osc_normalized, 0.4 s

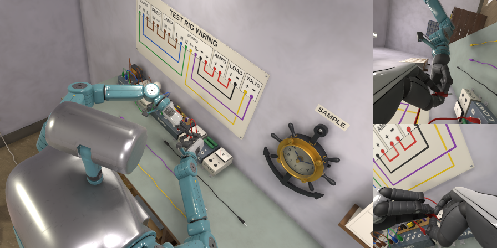R 563 147 167, 24 92 -31, 97 -25 0, 1, tips 17 35 106, 19 56 108, 6 45 65. L 559 149 192, 48 -46 -74, 23 89 -40, 0, tips 15 -36 124, 16 -57 125, 6 -44 73. Base. Camera -79 -393 1136, 52 44 -73, 75 -65 13

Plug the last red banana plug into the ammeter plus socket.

[0.000, 0.000, 0.000, 0.000, 0.000, 0.000, 1.00, -0.001, -0.012, 0.003, -0.001, 0.008, 0.004, 0.000, 0.000, 0.000, 0.000, 0.000, 0.000, 0.000, 0.000, 0.000, 0.99, 0.001, -0.009, -0.006, 0.007, 0.025, -0.010, 0.000, -0.001, -0.014, 0.000, 0.000, 0.000]
